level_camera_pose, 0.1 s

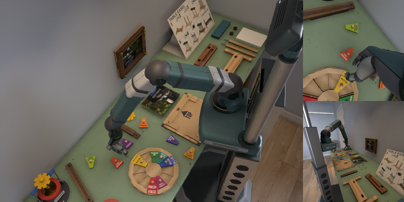R -186 1342 671, 51 80 -32, -67 61 43, 14, tips 17 23 124, 18 60 108, 6 44 74. Base. Camera 1424, -3 80 60, 100 3 0
R454836418551580468433561543014t500500500i500500500m500500500 B500500500

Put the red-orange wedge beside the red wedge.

R444838417544580459441560554014
